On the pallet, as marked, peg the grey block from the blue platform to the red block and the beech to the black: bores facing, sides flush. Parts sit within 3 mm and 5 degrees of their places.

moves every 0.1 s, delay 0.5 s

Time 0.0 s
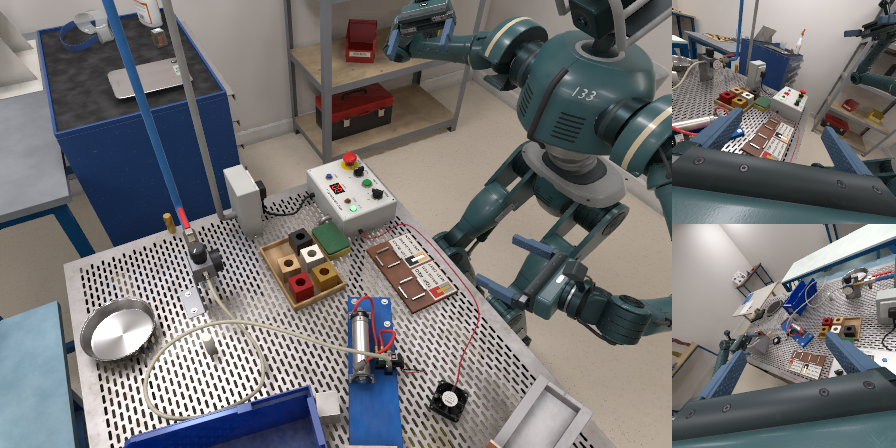C547 R546613480471534411417537541110e552653575 L576660378433519571571491570110e677677367

hold
B505501494
B516504480
B530508462
B541510449
B546510444
B543509447
B533508458
B519505476
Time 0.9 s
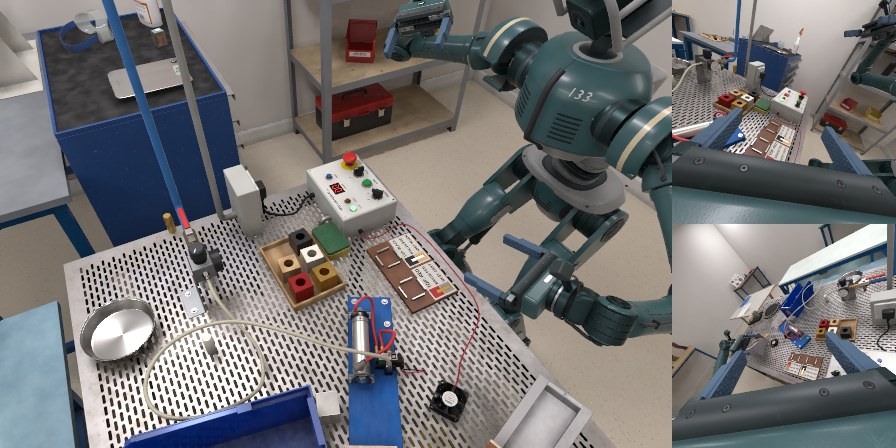C547 R541613482465534413419537546110e552653577 L565660379437519575575491565110e665677361

hold
hold
hold
hold
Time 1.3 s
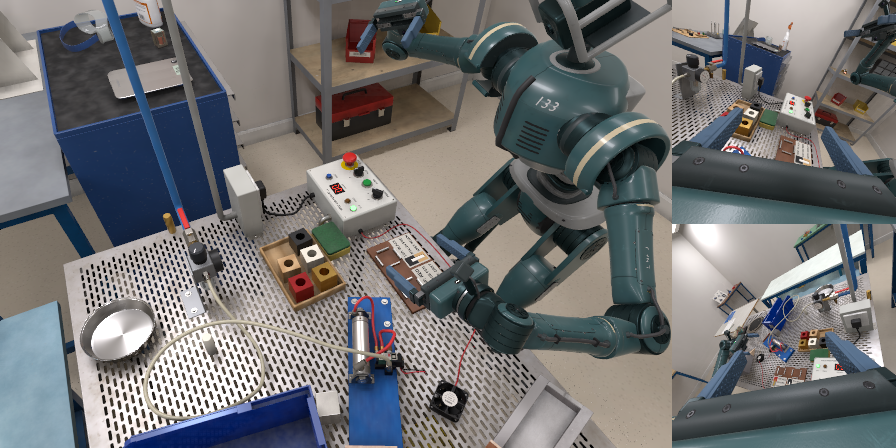C547 R526613488452534419428537559110e552653580 L533660382450519585585491552110e629677349

hold
hold
R498503497501500500460 L497507495496498500460
R495508493502501500460 L494514489492495500460
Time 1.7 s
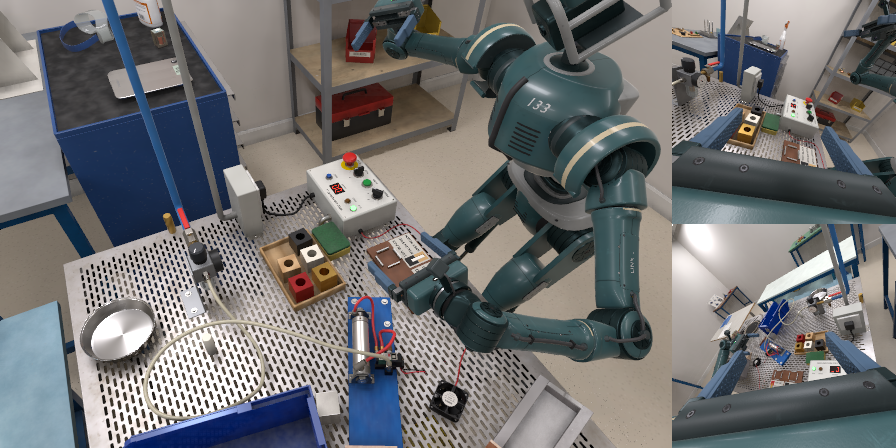C547 R525613489451534420428537559110e552653580 L531660383451519585585491551110e627677349

R493512489502502499460 L491521482488492499460
R491515486503502499460 L489528476484490499460
R489519482504502499466 L488533468479488500464
R486523480505503498500 L487536459475486500500
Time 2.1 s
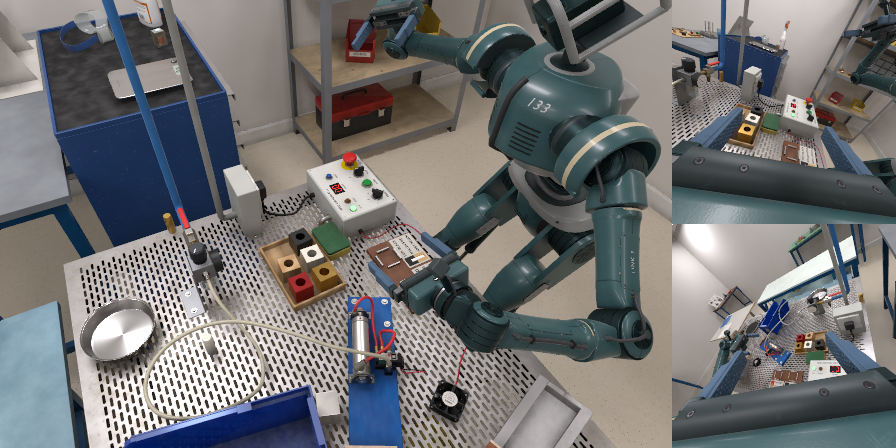C547 R525614488451535420428536560105e552653580 L530661382450521584585492553107e627677348

R485525478505504498500 L489536451471486500500
R485527476505504499500 L491533444468486501500
R485527475505503499500 L494527439466487502500
R484527476506503498500 L497521436464489502500
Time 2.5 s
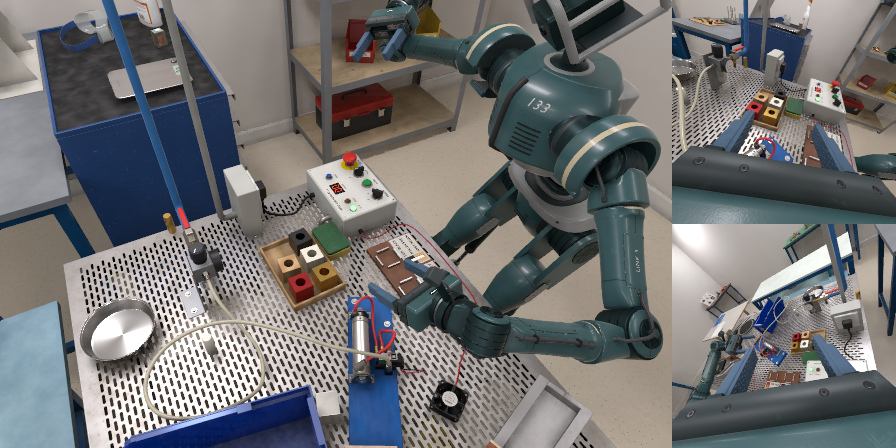C547 R521620482449539423431535563069e548654576 L525673372438540568576507565071e630673346

R484527476506504498500 L499513434462490501500
R484527476505504499500 L501505434459492501500
R485527476505504499500 L502495434456495501500
R485527476506504498500 L503486437454497501500
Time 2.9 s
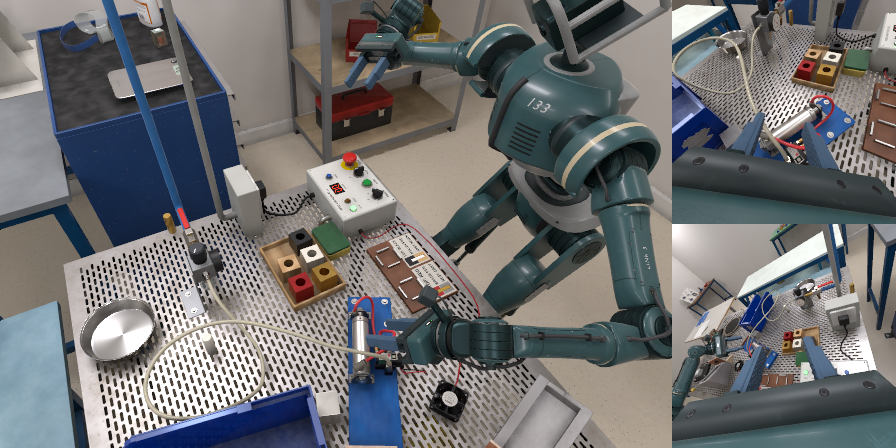C547 R514632472446546429435531569053e542657567 L521687348427562529561541568053e634668344

R484526476506503499500 L503477443453499500500
R484526476505503499500 L502471452452502498500
R485527477505504498500 L500466463452504496500e500498499
R485527477505504498500 L497464473452505494500e499500500
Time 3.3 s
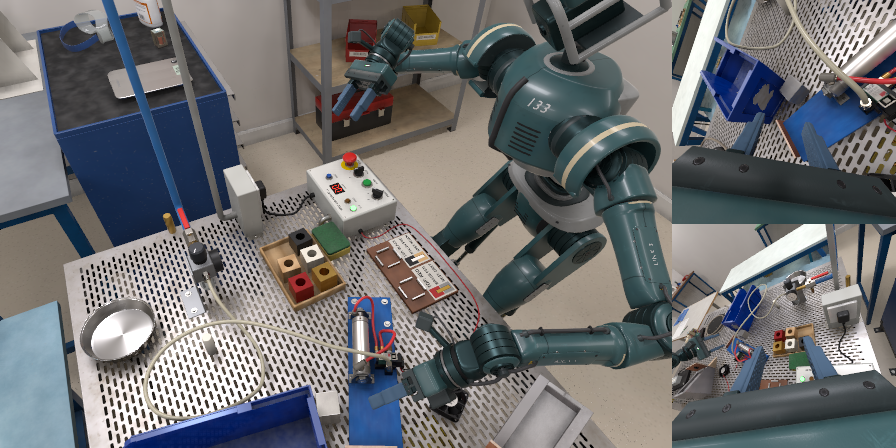C547 R507644461444553436440527575053e537660556 L521690318424562480553576537053e636664342

R485526476505503499500 L494463484453507493500
R485526476506503499500 L492466494454509491500
R485526477506503499500 L489470502455509489500
R485526477505504499500 L486474509455510488500
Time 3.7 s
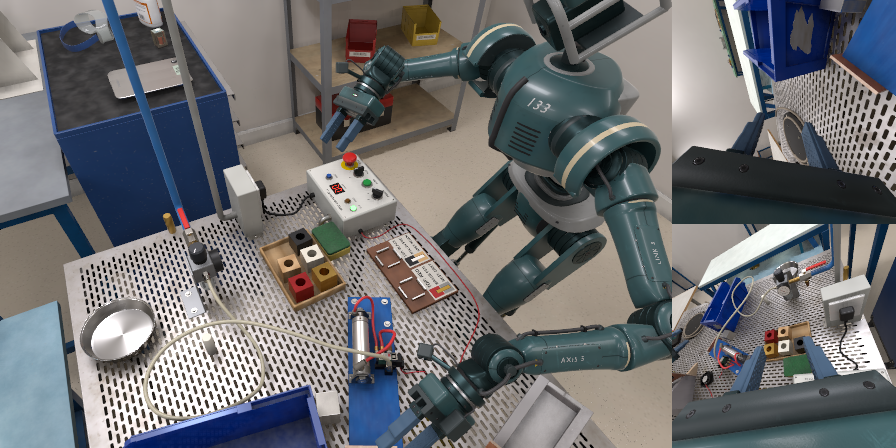C547 R499655450442560444445522581053e534662545 L522678297424535445555580476053e637663342

R485526477505504499500 L484480516455511487500
R485525476505503498500 L483486520456511485500e495502501
R485525477505503498500 L482493525457511484500e494502501
R486524478505503499500 L482499528457512484500e493506502
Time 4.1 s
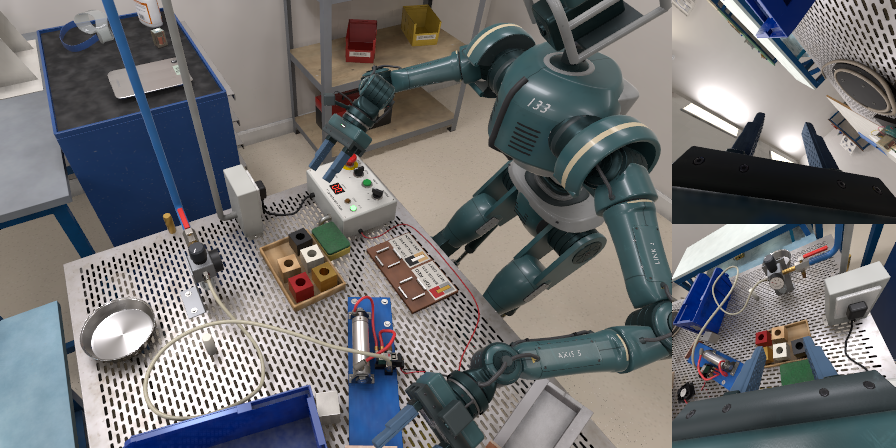C547 R492667440441566453449515585053e533664533 L518663293419503441556535425053e635664342

R487523479504503499500 L481508529457512483500e491509504
R488521481504503499500 L481513529458512482500e489511505
R489518483504503499500 L483518529458513481500e488513506
R490516484503502499500e504492477 L484524528458513481500
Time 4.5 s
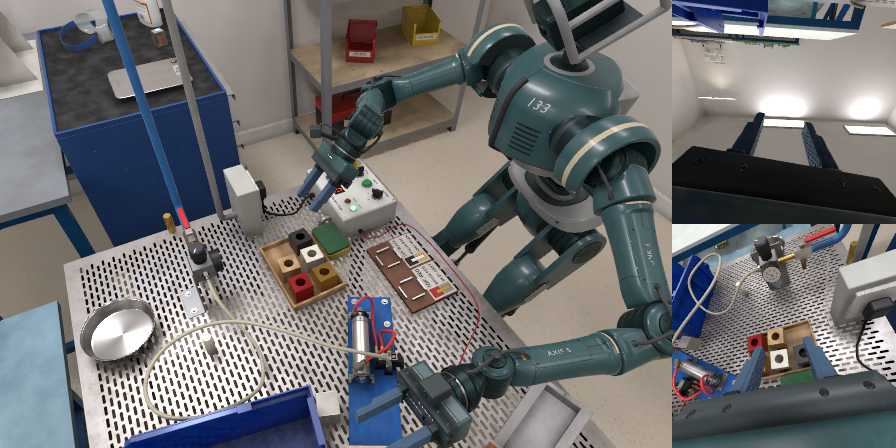C547 R485679429440571462454510589053e533664520 L511656302409488459542466416053e633665343

R491514486502502499500e502488481 L486528526459514481500
R492513489502502499500 L488532524459515480500
R493510491502502500500 L490534521460516480500
R495508492502501500500 L492534517461516480500
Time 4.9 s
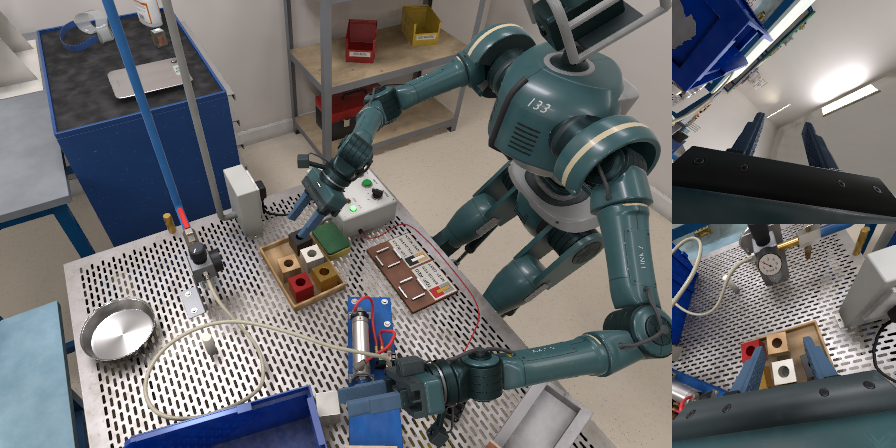C547 R479689420440574470459504591053e535663507 L503662315401496484511413453053e628670345

R496507494 L495533514461517480500
R498505495e501495492 L497530511463518481500
R499502497500501500500 L499526507467517482500
L501522505470517482500
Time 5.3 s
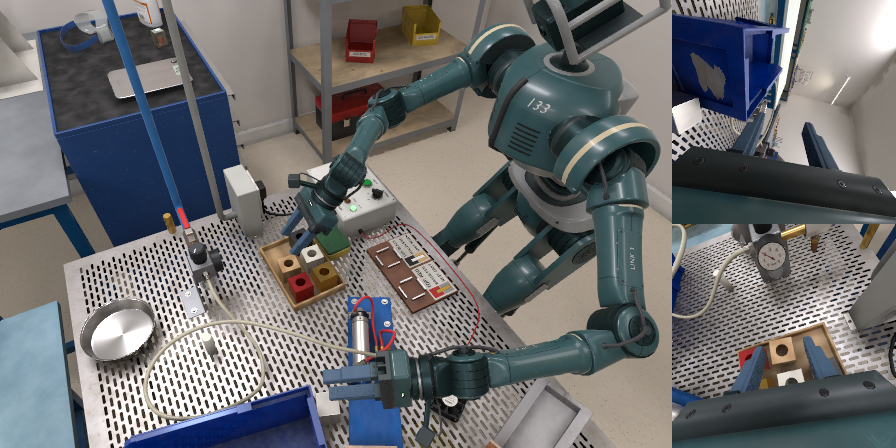C547 R476694415440576474462501592053e537660498 L497676326402521501479403516053e622670346

L502517503473516483500
L502512501476514485500
L502509500480513487500
L502506500483512488500
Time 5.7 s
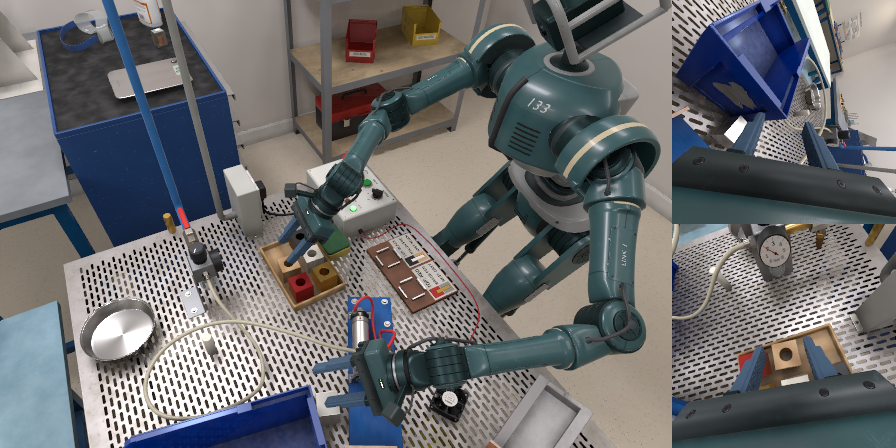C547 R474696412440576476462500593053e538658495 L495690331414551505467437571053e615666346

L503504499486510490500
L502502499488508492500
L502501499491506493500
L502500499494505495500
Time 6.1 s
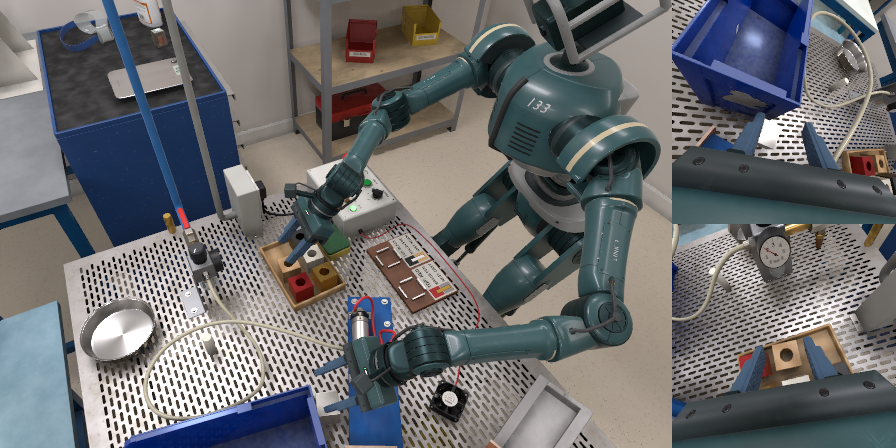C547 R474696412440576476463500593053e538658494 L496696332429570500476476594053e608662347

hold
hold
L499501500500500500500
hold
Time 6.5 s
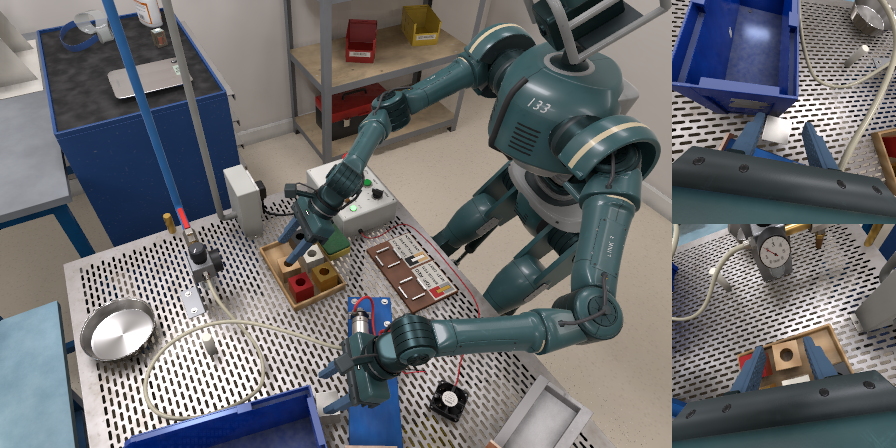C547 R474696413440576476463500593053e538658494 L497697331439579494487497599053e604660348

L500500501
hold
hold
hold
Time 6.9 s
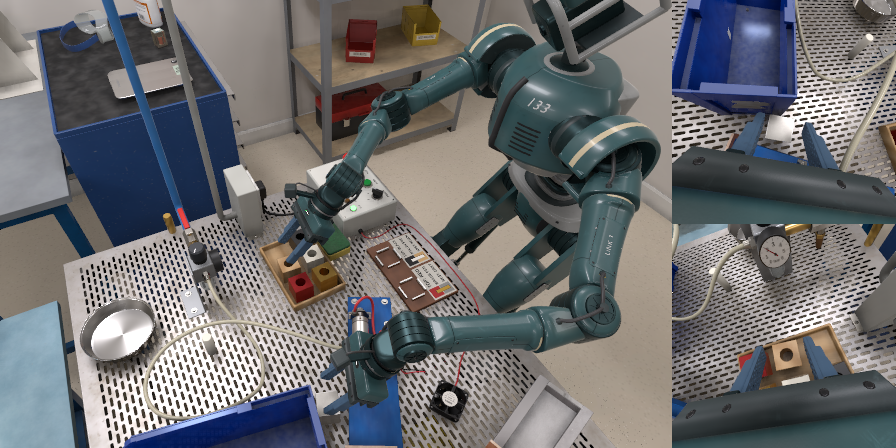C547 R474696413440576476463500593053e538658495 L497698331440580494490500599053e604659348

hold
R501510499500498500497
R502520498500496500500
R501524499
R500522500
R501518500
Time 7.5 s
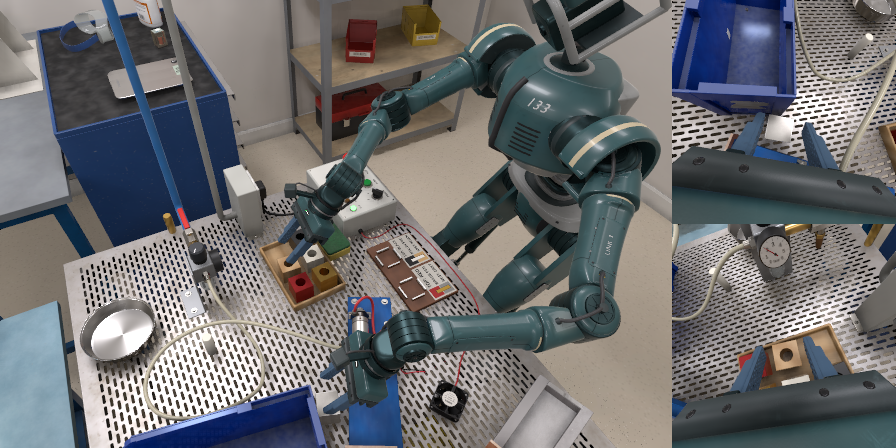C547 R474697413440576476463500593053e538658495 L497698331440580494490500599053e604659348

R501513500
R500507500
hold
hold
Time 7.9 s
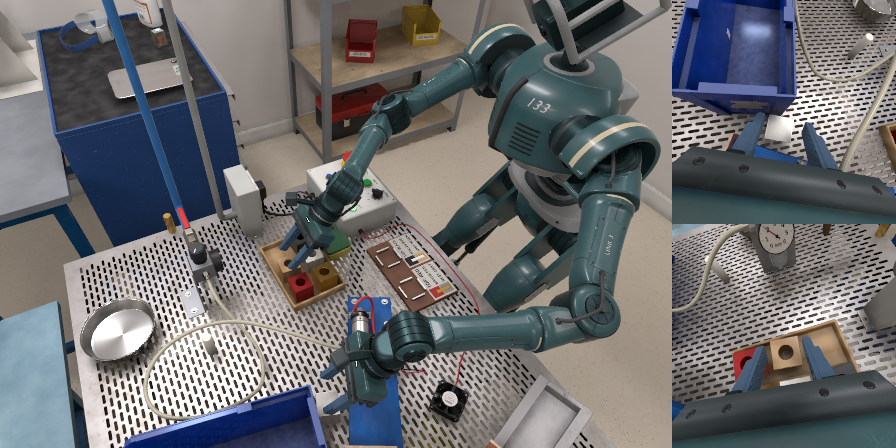C547 R475705412441576474459500591050e539662495 L497698331440580494490500599053e604659348

hold
R500500500500500500460
R500500500500500500460
R500500500500500500460
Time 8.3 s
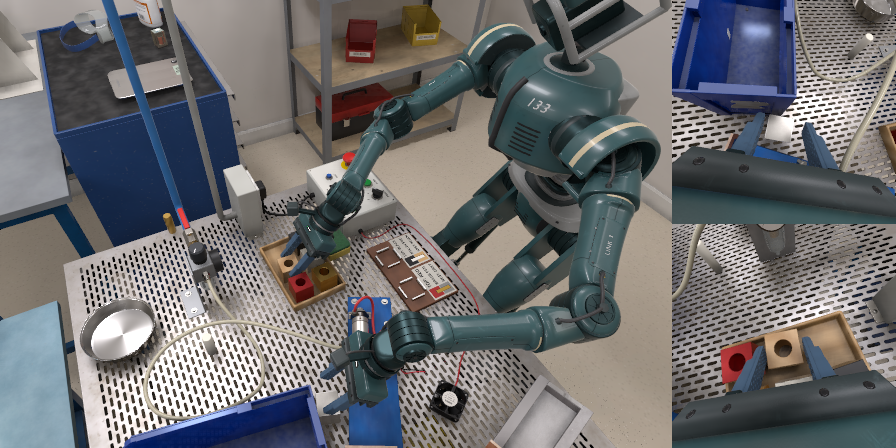C547 R475710412441576474459500591050e540664494 L497698331440580494490500599053e604659348

R500500500500500500490
R500500500500500500490
R500500500500500500490
hold
hold
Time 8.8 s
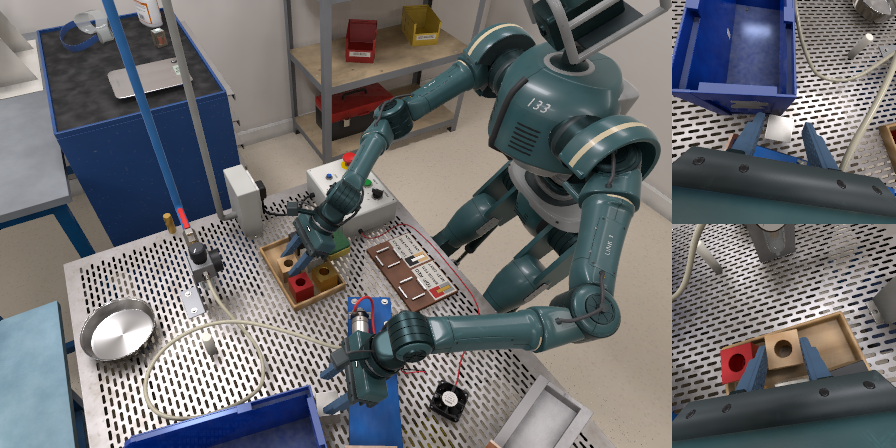C547 R475709412441576474459500591043e540664494 L497698331440580494490500599053e604659348

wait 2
R500487500
R500474500
R502462500
R506458501e491480507
R522465504500499499500
R537477508
R546490510500499500500
R550501510
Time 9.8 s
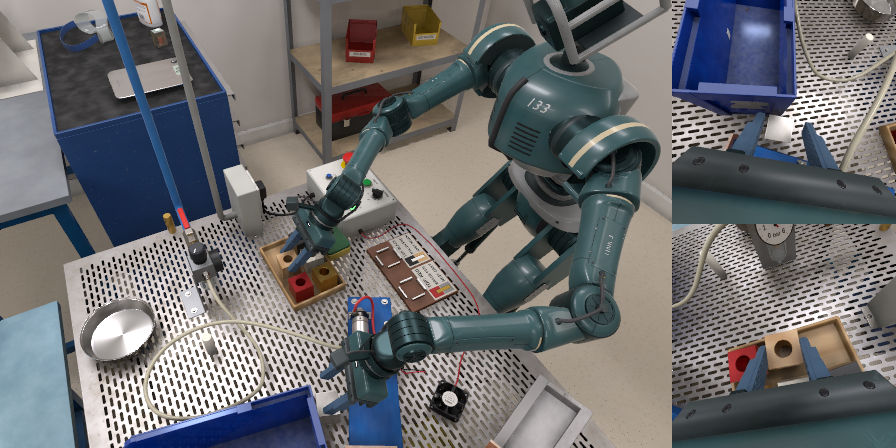C547 R475702412441576474459500591043e538659496 L497698331440580494490500599053e604659348

R550508510501499499500
R550511510501499499500
R550513511
R550514511500499500500
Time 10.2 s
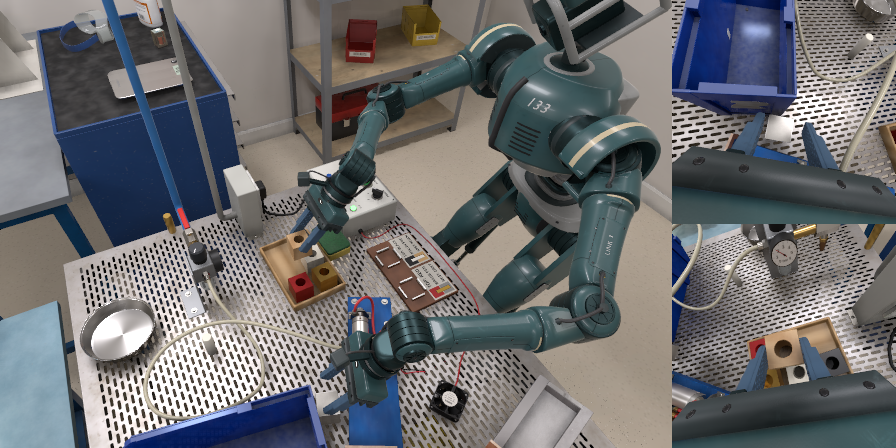C547 R487688415441576473458500591043e534657504 L497698331440580494490500599053e604659348

R549515510e500501502
R548515509501499499500e496487498
R544514508e496483494
R539513508500499500500e498485491
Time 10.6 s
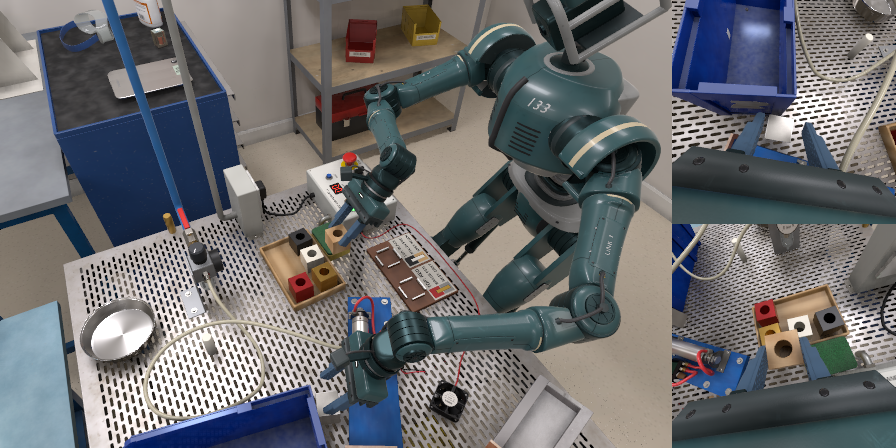C547 R509691419442576472457500590043e534663509 L497698331440580494490500599053e604659348

R532511507e499488491
R524509505e501496492
R514505502e501500495
hold
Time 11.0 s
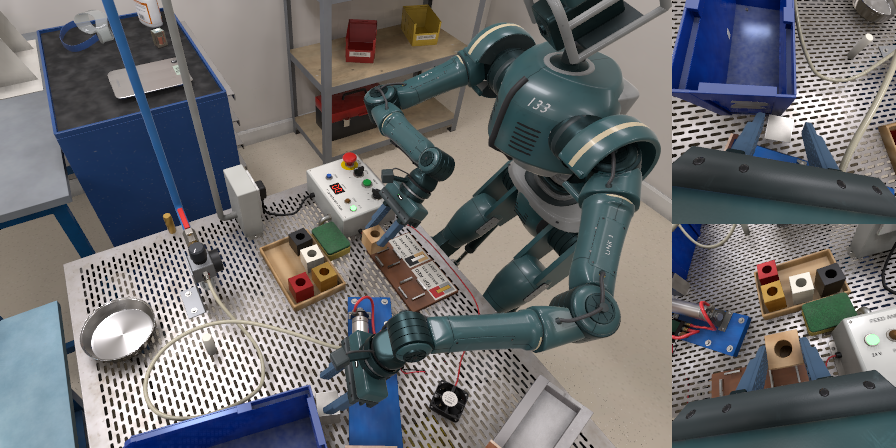C547 R531697424442577471455500589043e533660508 L497698331440580494490500599053e604659348

hold
hold
R492500496 L500511499500499500500
R484501493500499500500 L499522498
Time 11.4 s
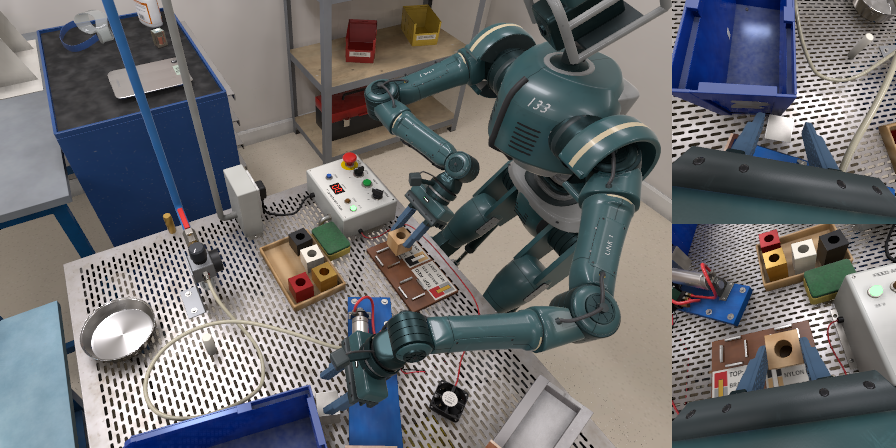C547 R543702427443577471455500589043e534657505 L497698331440580494490500599053e604659348

R481503492 L499525499
R483503493 L500523500
R489505496 L501519500
R495508498 L500514500
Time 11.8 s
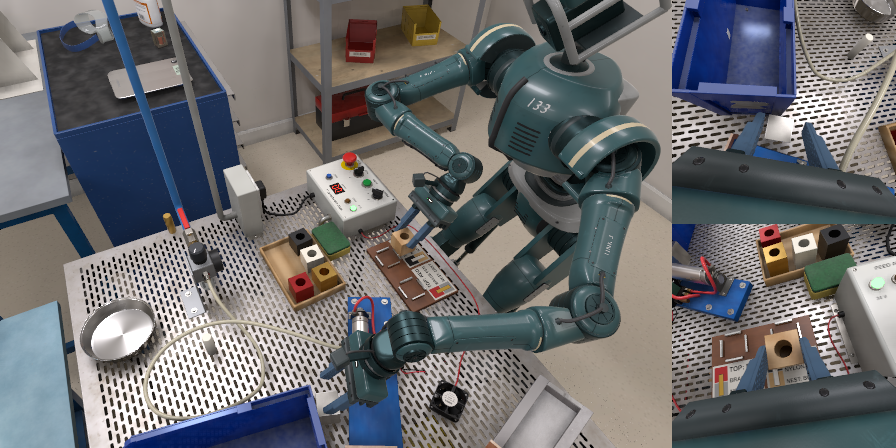C547 R543702426443577471455500589043e533657505 L497699331440580493489500599053e604660348

R498508499 L500507500
R500506499
R501506500
R500506500 L500500500
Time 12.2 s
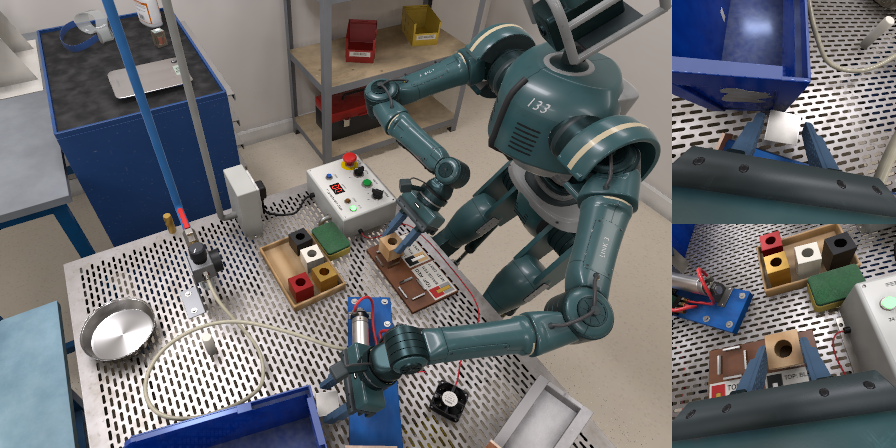C547 R536704423443577470454500589043e533657506 L497709331440580493489500599053e603664349

R500506500
R500505500
hold
hold
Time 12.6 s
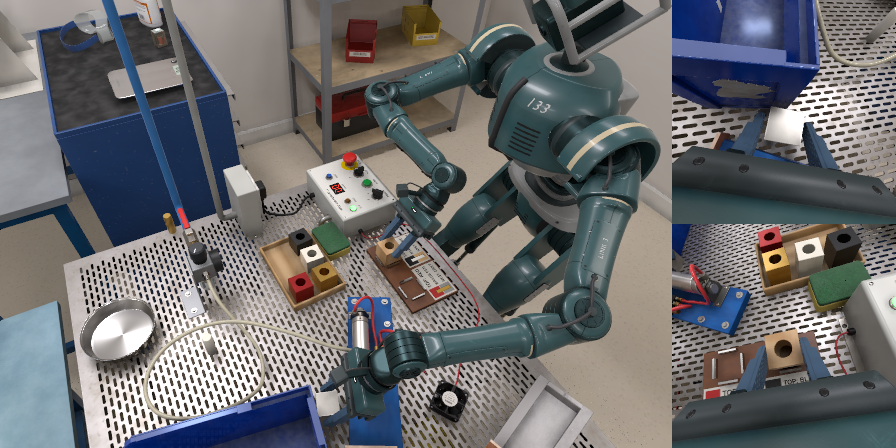C547 R535707423443577470454500589043e534658506 L497711331440580493489500599053e603664350

hold
R500500500
hold
hold
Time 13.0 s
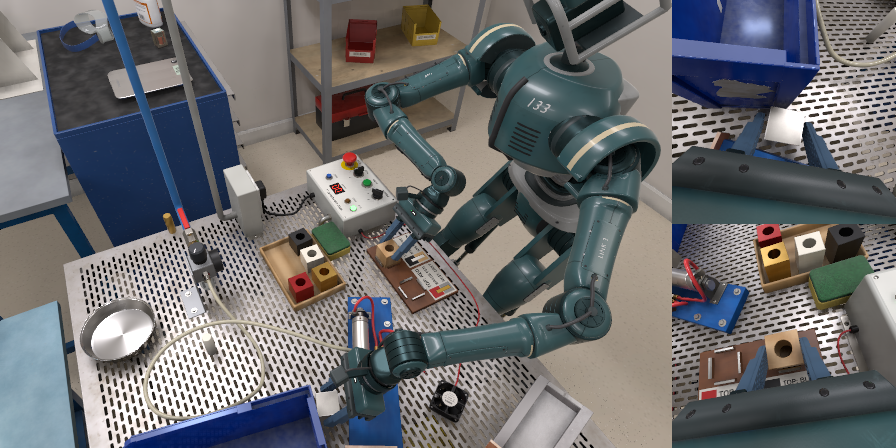C547 R535708423443577470454500589043e534659506 L497711331440580493489500599053e603664350

hold
R500500500500500500514 L500500500500500500460
R500500500500500500510 L500500500500500500460
L500500500500500500460
L500500500500500500490
L500500500500500500490
L500500500500500500490
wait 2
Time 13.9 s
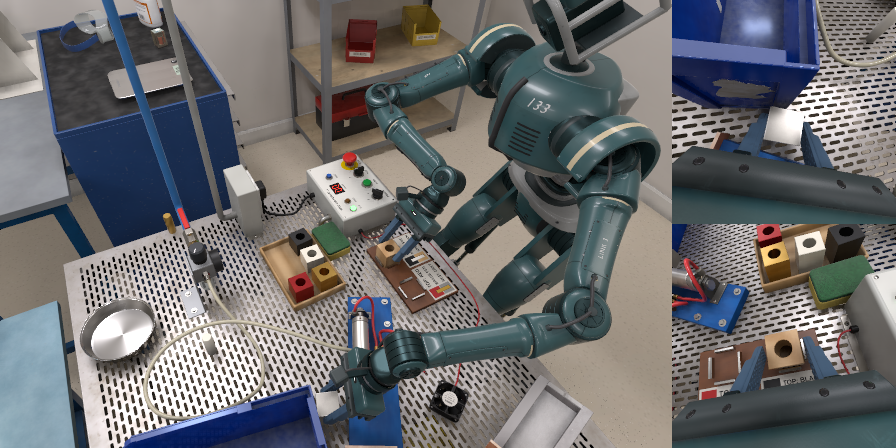C547 R535708423443577470454500589053e534659506 L497711331440580493489500599044e603665350

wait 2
R500489500500500500507 L500487500
R500477500500499499500 L500472500
R498472499496497497500 L500458501500501503500
R496472497492494495500 L502451504500504505500
R492474495490492494500 L505449511500508508500
R489477493489490492500 L509452520500510511500
R487478493488490492500 L514458530500511512500
R486478493487490492500 L518465538500511512500
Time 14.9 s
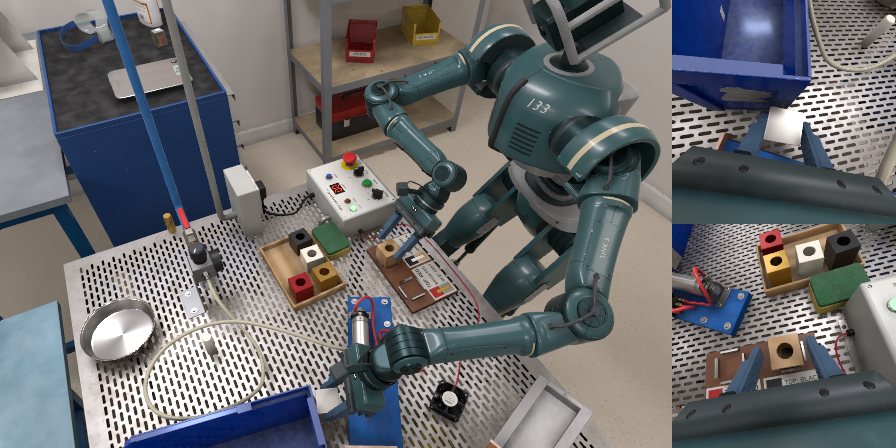C547 R535702423444577469453502588060e532656508 L497703331440580493489500599044e604661348

R486478493487490492500 L521472543500511512500
R486478494488490492500 L522478546500512512500
R486479494488490492500e500498519 L522482548500512513500
R486479494487490492500e500497516 L521486551500511513500
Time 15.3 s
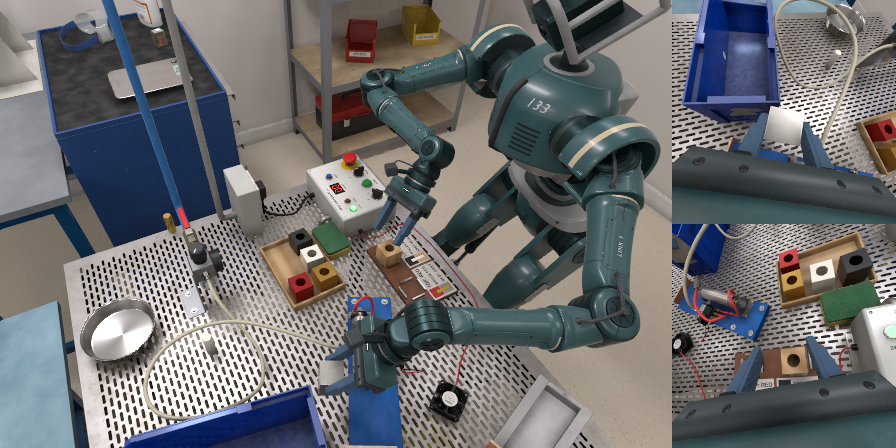C547 R531691420458576451443520580060e530654520 L500682337429570501501500600044e614656343

R486478494487490492500e501501512 L520490552500511512500
R486477494487490492500 L519493553500512512500
R485478494488490492500 L517495553500512512500
R486478495488490492500 L515498554500511512500
